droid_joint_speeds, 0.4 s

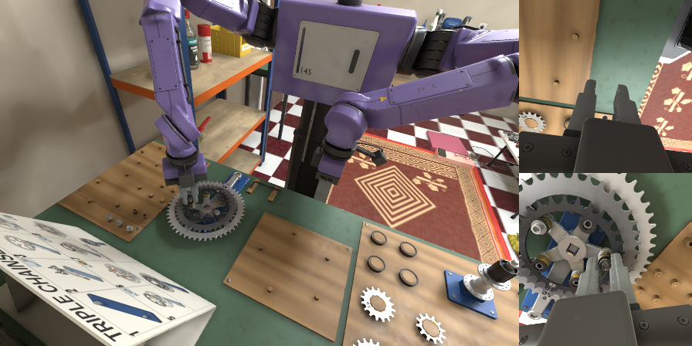R joints 117 27 30 96 -48 -53 15, 511 -223 70, -1 0 -100, 69 -72 -1, 15. L joints 113 35 54 125 -66 -71 13, 373 86 127, 0 0 -100, -100 -1 0, 24. Torso joints 817. Base. Camera 840 99 546, -70 -28 -65, -43 90 8

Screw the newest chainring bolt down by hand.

[-0.23, 0.26, 0.37, 0.01, -0.29, -0.33, -2.00, 0.84, 0.00, 0.00, 0.00, 0.00, 0.00, 0.00, 0.00, 0.74, 0.000, 0.000, 0.000, 0.000]
